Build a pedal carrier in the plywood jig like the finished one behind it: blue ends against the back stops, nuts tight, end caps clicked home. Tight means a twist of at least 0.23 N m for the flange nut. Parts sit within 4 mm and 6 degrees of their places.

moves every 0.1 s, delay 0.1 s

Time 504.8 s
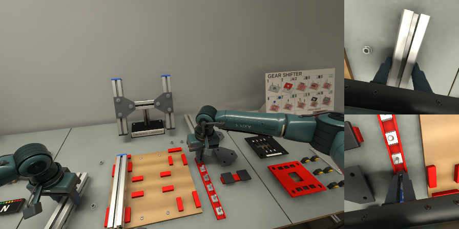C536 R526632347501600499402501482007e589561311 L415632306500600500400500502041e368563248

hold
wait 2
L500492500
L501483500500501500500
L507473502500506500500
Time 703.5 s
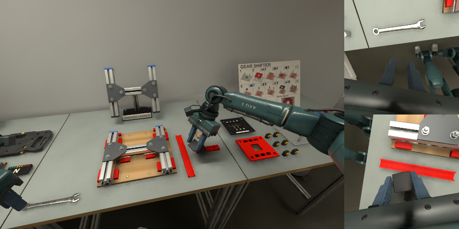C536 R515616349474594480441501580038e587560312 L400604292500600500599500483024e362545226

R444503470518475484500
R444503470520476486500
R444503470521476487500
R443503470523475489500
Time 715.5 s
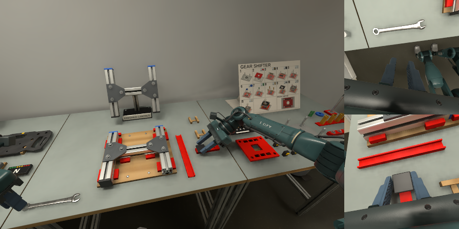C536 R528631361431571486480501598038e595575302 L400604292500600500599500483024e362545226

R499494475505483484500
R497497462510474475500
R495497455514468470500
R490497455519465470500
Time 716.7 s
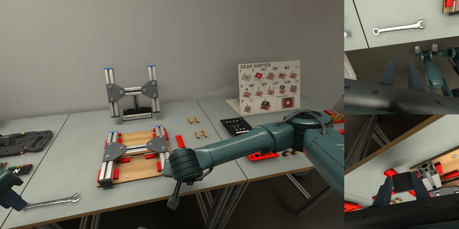C536 R504625326503586551400500505038e576563316 L400604292500600500599500483024e362545226

R472498495520480502500
R484499498511489502500
hold
hold
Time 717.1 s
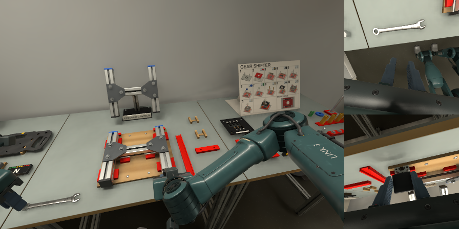C536 R494624323486571569402500480038e566565318 L400604292500600500599500483024e362545226

hold
hold
R500508504
R499516508
R499518508
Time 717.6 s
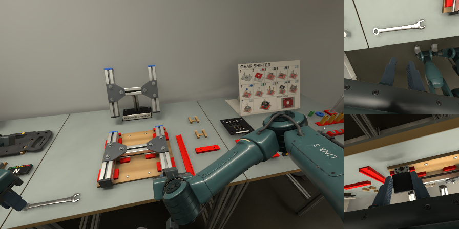C536 R494625324486571569402500481038e567565318 L400604292500600500599500483024e362545226

R499514506
R499509503
R499504502
hold
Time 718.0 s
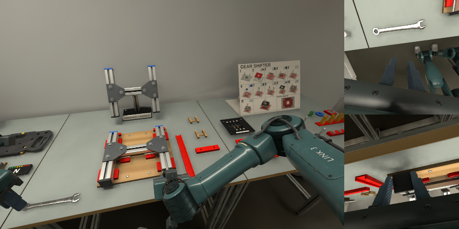C536 R494631327486571569402500481038e566568318 L400604292500600500599500483024e362545226

hold
hold
R500500502
R499500503
R499500504
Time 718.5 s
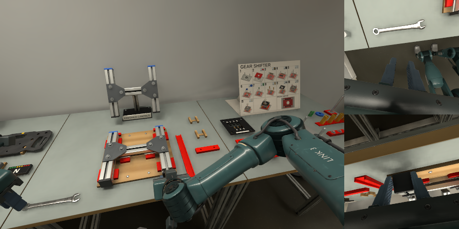C536 R494631327486571569402500481038e566568318 L400604292500600500599500483024e362545226

R499500504
R499500506
R499500506
R500500504
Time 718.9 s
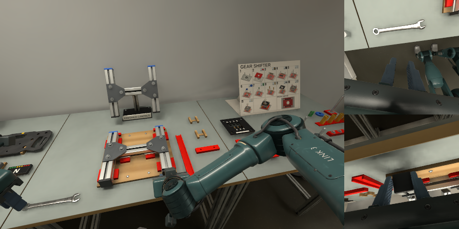C536 R493632329486571569402500481038e566567318 L400604292500600500599500483024e362545226

hold
hold
R499501507
R498502512
R497502517
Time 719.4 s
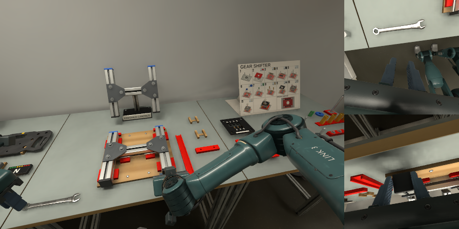C536 R493632329486571569402500480038e566567318 L400604292500600500599500483024e362545227

R497503521
R497503522
R497503520
R498502514
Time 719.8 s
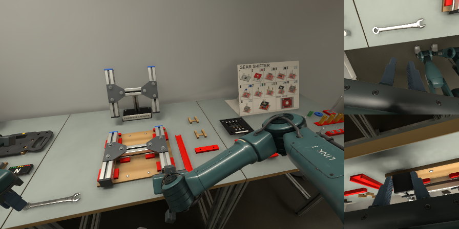C536 R493632331486573567402500480039e566566319 L400604292500600500599500483024e362545228

R499501508
R500501503
R500500500
R501500499
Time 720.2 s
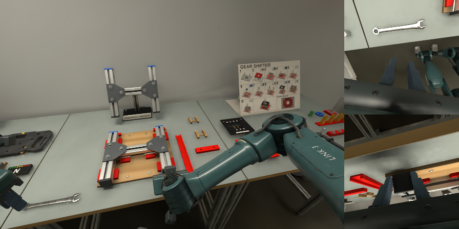C536 R493632330486572568402500480038e567567318 L400604292500600500599500483024e362545227

hold
hold
R500500499501500500517
hold
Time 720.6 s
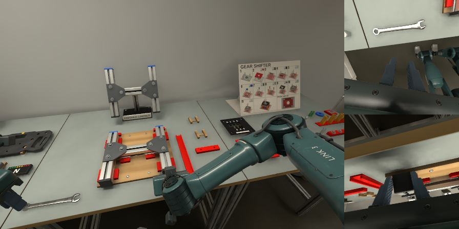C536 R493632330486571569402500480038e567567318 L400604292500600500599500483024e362545226

L500500500
hold
R500500499
R501500494
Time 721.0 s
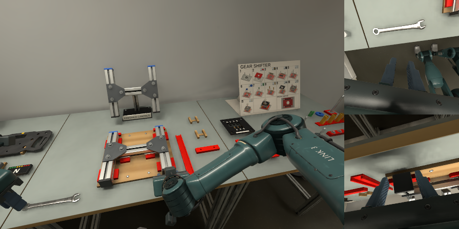C536 R493632329486571569402500480055e566567318 L400604292500600500599500483024e362545226

R505499489499500500500
R517495491495500499500
R533489496491500498500
R549481499485500497500
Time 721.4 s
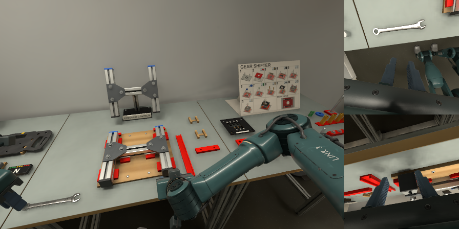C536 R498630326487574566402500480055e569566317 L400604292500600500599500483024e362545226

R560477498481500496500
R565475497479500495500
R567475497479500495500
R567474497479501496500
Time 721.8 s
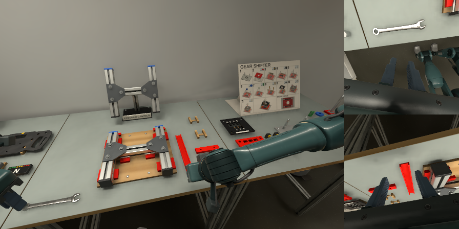C536 R519622325491588547402501480055e595551309 L400604292500600500599500483024e362545226

R567474497479501496500
R566474497479500496500
R564476497479500496500
R553479498482500496500
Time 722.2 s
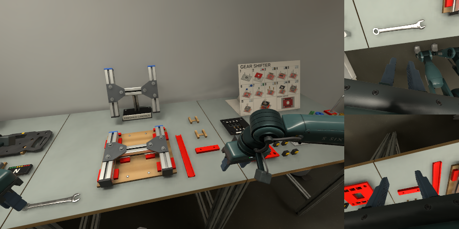C536 R550610324497599516402500481055e617543287 L400604292500600500599500483024e362545226

R540485498486500497500
R522492499
R509497500497500499500
hold
